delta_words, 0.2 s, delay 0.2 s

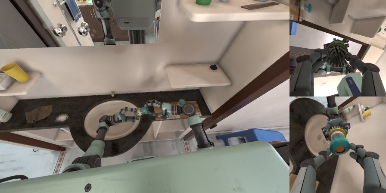R 28 572 303, -88 41 23, -28 -85 44, 46, tips 0 -25 148, 12 37 151, -12 39 147. L -56 594 292, 93 -36 11, -38 -89 27, 39, tips 0 28 145, 12 -28 146, -12 -28 146. Base. Camera 1604, 0 82 58, 100 0 0

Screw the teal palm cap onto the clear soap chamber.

R near 4 tipnear 16 cw 6 tipright 2 close 15t500508498i500487499m500500500 L right 3 up 1 near 1 tipaway 45 ccw 18 tipleft 6 close 15t500475491i500519494m500518495 B500500500
